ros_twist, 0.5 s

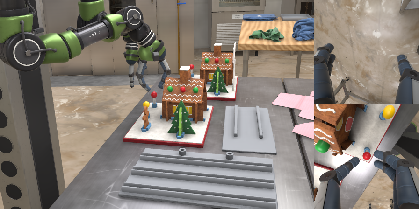R 353 78 976, 2 0 -100, -87 -49 -1, 29, tips 0 -24 146, 12 23 147, -12 22 147. L 134 597 859, 6 38 -92, -14 -91 -39, 126, tips 0 75 145, 12 -74 147, -12 -74 147. Base. Camera 653 -1046 1334, -24 91 -35, 97 24 -3

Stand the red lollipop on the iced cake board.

right_twist: {linear: {x: -0.005, y: -0.252, z: 0.076}, angular: {x: 0.00, y: 0.01, z: -0.96}}
right_gripper: {position: 0.044}
right_thumb: {thumb_x: 0.000, thumb_y: -0.014, thumb_z: 0.000}
right_index: {index_x: 0.000, index_y: 0.013, index_z: 0.001}
right_middle: {middle_x: 0.000, middle_y: 0.014, middle_z: 0.000}
left_twist: {linear: {x: 0.000, y: 0.000, z: 0.000}, angular: {x: 0.00, y: 0.00, z: 0.00}}
left_gripper: {position: 0.126}
left_thumb: {thumb_x: 0.000, thumb_y: 0.000, thumb_z: 0.000}
left_index: {index_x: 0.000, index_y: 0.000, index_z: 0.000}
left_middle: {middle_x: 0.000, middle_y: 0.000, middle_z: 0.000}
cmd_vel: {linear: {x: 0.000, y: 0.000}, angular: {z: 0.000}}
